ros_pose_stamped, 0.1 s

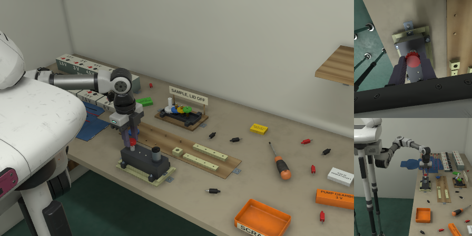R 625 30 101, 0 -1 -100, 99 -14 0, 28. Camera -229 -677 892, 72 44 -55, 49 -87 -6
pose: {position: {x: 0.6250, y: 0.0302, z: 0.1014}, orientation: {x: 0.754, y: 0.657, z: -0.003, w: 0.005}}
gripper: {position: 0.0281}

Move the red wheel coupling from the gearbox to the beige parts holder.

pose: {position: {x: 0.6263, y: 0.0357, z: 0.1075}, orientation: {x: 0.754, y: 0.657, z: -0.004, w: 0.004}}
gripper: {position: 0.0000}
